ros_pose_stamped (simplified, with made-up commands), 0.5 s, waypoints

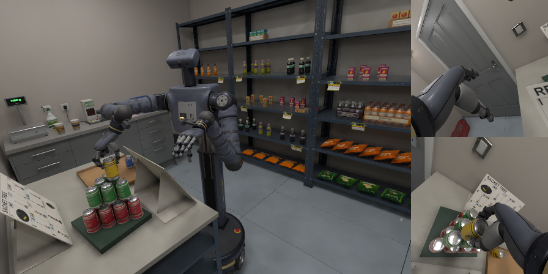R 632 -93 299, 0 0 -100, 87 -50 0, 45, tips 15 16 124, 24 77 125, 6 76 125, -11 42 56, -22 42 51. L 538 225 328, 57 0 -82, -82 0 -57, 96, tips 15 12 123, 21 -106 124, 4 -106 125, -13 -107 122, -28 -104 102. Base. Camera 1188 694 694, -82 -45 -34, -45 89 -9
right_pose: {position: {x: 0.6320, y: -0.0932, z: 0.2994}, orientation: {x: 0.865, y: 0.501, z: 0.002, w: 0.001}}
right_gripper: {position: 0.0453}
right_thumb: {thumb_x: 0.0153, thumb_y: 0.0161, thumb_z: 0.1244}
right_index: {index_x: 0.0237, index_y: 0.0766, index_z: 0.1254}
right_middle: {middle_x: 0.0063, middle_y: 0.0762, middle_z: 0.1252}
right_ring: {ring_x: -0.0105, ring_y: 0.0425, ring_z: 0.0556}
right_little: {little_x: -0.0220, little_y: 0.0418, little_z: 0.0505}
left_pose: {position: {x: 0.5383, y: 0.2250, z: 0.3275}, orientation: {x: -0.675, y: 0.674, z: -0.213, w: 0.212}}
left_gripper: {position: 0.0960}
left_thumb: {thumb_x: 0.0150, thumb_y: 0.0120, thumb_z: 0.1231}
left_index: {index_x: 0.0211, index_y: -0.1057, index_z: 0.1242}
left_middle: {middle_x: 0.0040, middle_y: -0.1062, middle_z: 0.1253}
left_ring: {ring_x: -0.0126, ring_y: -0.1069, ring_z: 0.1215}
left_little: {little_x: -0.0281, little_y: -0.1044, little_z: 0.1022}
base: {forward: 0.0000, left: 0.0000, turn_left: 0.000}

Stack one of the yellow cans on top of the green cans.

right_pose: {position: {x: 0.6331, y: -0.0943, z: 0.2849}, orientation: {x: 0.865, y: 0.502, z: 0.002, w: 0.001}}
right_gripper: {position: 0.0307}
right_thumb: {thumb_x: 0.0158, thumb_y: 0.0296, thumb_z: 0.1219}
right_index: {index_x: 0.0232, index_y: 0.0691, index_z: 0.1239}
right_middle: {middle_x: 0.0063, middle_y: 0.0697, middle_z: 0.1232}
right_ring: {ring_x: -0.0103, ring_y: 0.0424, ring_z: 0.0556}
right_little: {little_x: -0.0216, little_y: 0.0418, little_z: 0.0505}
left_pose: {position: {x: 0.5383, y: 0.2249, z: 0.3276}, orientation: {x: -0.675, y: 0.674, z: -0.212, w: 0.211}}
